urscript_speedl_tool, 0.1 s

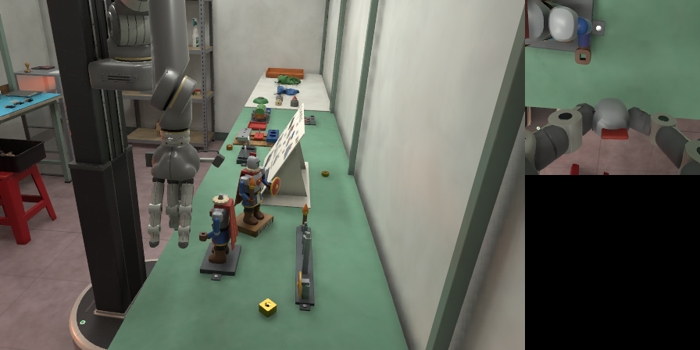R -174 443 745, 0 100 -7, -2 -7 -100, 26, tips 0 -27 174, 30 103 173, 0 22 177, -30 97 176. Camera 1425, 1 41 91, 100 -3 0

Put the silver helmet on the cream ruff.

speedl(in_tool([0.082, -0.063, -0.071, 0.01, 0.08, -1.16]), a=5)
rq_move(236)
set_thumb([0.000, 0.000, 0.000])
set_index([0.000, 0.000, 0.000])
set_middle([0.000, 0.000, 0.000])
set_ring([0.000, 0.000, 0.000])
